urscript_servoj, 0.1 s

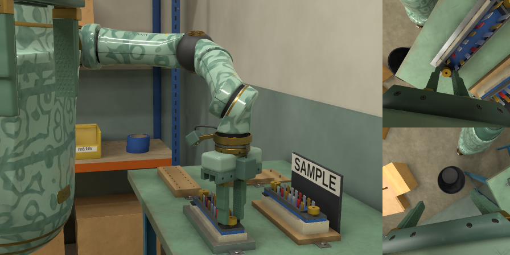R joints 19 136 -15 106 162 -95 29, 341 -482 337, 0 0 -100, 0 100 0, 110. L joints 97 4 -106 80 118 -88 60, 482 -23 63, 0 0 -100, 66 75 0, 29. Torso joints 320. Base. Camera 528 -878 384, -14 97 -18, 99 14 1
servoj([0.3280, 2.3753, -0.2686, 1.8513, 2.8333, -1.6498, 0.5046]) # right
rq_move(0) # right
servoj([1.6979, 0.0775, -1.8521, 1.3892, 2.0666, -1.5356, 1.0400]) # left
rq_move(188) # left
set_torso([0.320])
set_base([0.000, 0.000, 0.0000])

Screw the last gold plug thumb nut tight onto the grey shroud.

servoj([1.6973, 0.0782, -1.8512, 1.3885, 2.0672, -1.5360, 1.0391]) # left
rq_move(255) # left
